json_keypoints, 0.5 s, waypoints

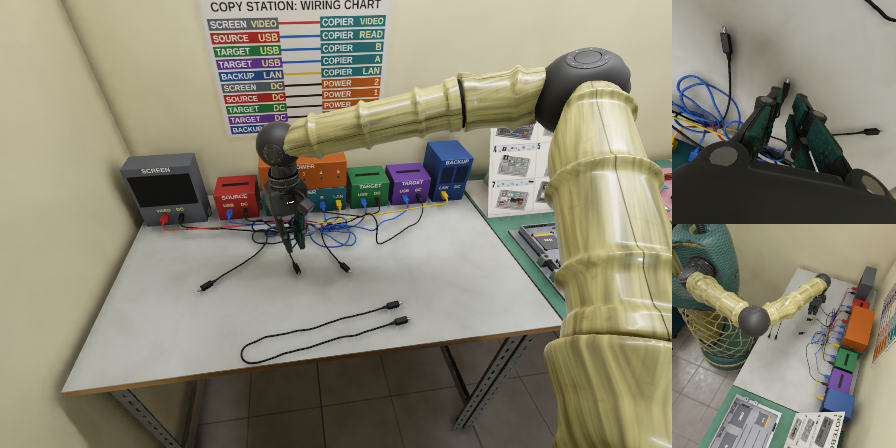R 693 -108 898, -7 -1 -100, -10 100 -1, 18. Base. Head -18 40. Camera 131 -27 1413, 73 -24 -64, -31 -95 0
{"arm": {"points": [701.2, -106.1, 1017.3, 694.8, -126.5, 897.7, 691.3, -89.0, 897.4]}, "base": [0.0, 0.0, 0.000], "head": [-0.320, 0.699]}

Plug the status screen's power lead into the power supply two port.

{"arm": {"points": [710.6, -104.1, 938.2, 704.9, -124.7, 818.7, 699.9, -87.2, 818.4]}}
